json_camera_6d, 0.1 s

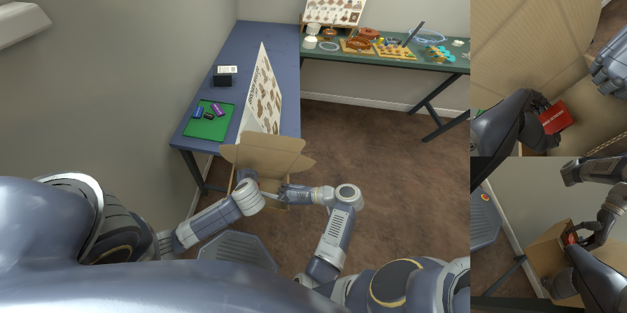R 209 168 666, -15 12 98, -99 1 -15, 2, tips 19 40 122, 23 58 126, 4 55 127, -13 52 122, -27 54 109. L 56 123 634, -5 53 85, -16 83 -53, 49, tips 15 -16 124, 21 -80 126, 4 -80 125, -12 -80 122, -28 -76 109. Base. Head 12 57. Camera 1357, 0 -54 -84
{"right": {"position": [0.209, 0.168, 0.666], "rotation": [0.026, 0.993, -0.118, -0.989, 0.008, -0.151], "gripper": 0.002, "thumb": [0.019, 0.040, 0.122], "index": [0.023, 0.058, 0.126], "middle": [0.004, 0.055, 0.127], "ring": [-0.013, 0.052, 0.122], "little": [-0.027, 0.054, 0.109]}, "left": {"position": [0.056, 0.123, 0.634], "rotation": [0.985, 0.167, -0.043, -0.164, 0.833, -0.529], "gripper": 0.049, "thumb": [0.015, -0.016, 0.124], "index": [0.021, -0.080, 0.126], "middle": [0.004, -0.080, 0.125], "ring": [-0.012, -0.080, 0.122], "little": [-0.028, -0.076, 0.109]}, "base": [0.000, 0.000, 0.000], "head": [0.202, 1.000]}

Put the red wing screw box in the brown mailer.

{"right": {"position": [0.209, 0.168, 0.666], "rotation": [0.025, 0.993, -0.116, -0.988, 0.007, -0.153], "gripper": 0.000, "thumb": [0.013, 0.071, 0.105], "index": [0.020, 0.038, 0.117], "middle": [0.004, 0.046, 0.123], "ring": [-0.011, 0.044, 0.118], "little": [-0.027, 0.055, 0.109]}, "left": {"position": [0.054, 0.138, 0.660], "rotation": [0.985, 0.164, -0.047, -0.164, 0.834, -0.528], "gripper": 0.034, "thumb": [0.015, -0.024, 0.123], "index": [0.021, -0.076, 0.125], "middle": [0.004, -0.077, 0.125], "ring": [-0.012, -0.079, 0.121], "little": [-0.028, -0.077, 0.109]}, "base": [0.000, 0.000, 0.000], "head": [0.203, 1.000]}
